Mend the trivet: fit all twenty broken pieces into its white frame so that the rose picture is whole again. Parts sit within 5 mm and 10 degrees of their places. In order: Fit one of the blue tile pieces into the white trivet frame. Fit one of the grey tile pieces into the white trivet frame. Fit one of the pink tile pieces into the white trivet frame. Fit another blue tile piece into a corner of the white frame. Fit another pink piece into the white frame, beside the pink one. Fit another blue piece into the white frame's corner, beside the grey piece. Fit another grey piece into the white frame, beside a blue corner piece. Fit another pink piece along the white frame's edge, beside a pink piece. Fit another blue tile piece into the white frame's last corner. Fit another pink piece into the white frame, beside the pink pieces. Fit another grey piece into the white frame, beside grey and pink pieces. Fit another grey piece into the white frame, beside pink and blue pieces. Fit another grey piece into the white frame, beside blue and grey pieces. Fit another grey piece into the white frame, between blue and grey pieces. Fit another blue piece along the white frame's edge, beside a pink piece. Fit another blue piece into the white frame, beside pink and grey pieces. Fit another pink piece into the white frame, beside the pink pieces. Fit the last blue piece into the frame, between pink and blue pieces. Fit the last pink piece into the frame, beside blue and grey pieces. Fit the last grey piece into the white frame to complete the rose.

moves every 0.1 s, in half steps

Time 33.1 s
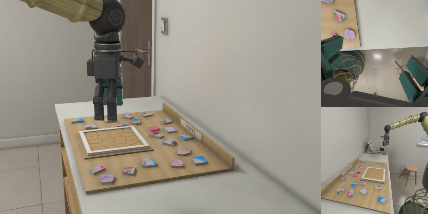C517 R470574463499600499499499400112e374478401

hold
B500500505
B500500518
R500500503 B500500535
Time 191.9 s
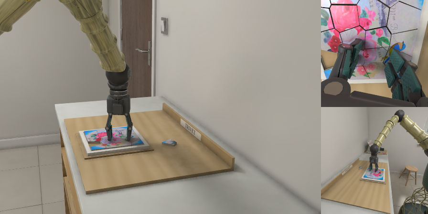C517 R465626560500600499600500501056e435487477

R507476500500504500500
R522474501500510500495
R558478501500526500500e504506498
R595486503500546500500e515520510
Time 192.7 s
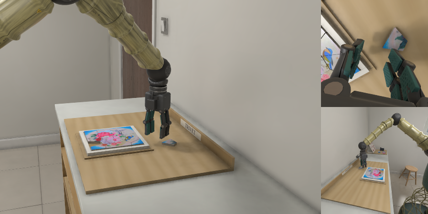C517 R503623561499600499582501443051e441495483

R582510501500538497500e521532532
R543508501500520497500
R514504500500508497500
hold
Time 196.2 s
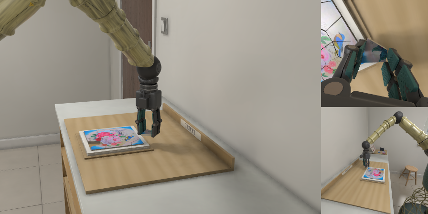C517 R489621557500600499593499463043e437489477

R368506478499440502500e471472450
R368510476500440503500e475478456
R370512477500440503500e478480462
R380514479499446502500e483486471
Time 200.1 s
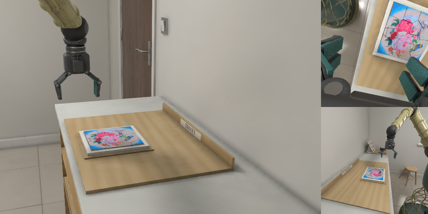C517 R433587547500600499595501532112e408469446

R499500502
hold
hold
hold
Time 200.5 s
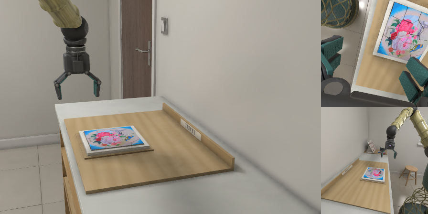C517 R432587547500600499595501532112e409469446

hold
hold
hold
hold
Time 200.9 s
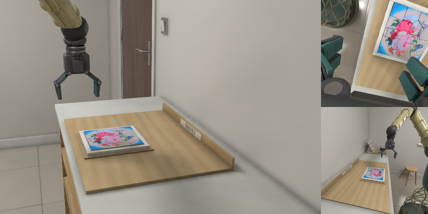C517 R432587547500600499595501532112e409469446

done
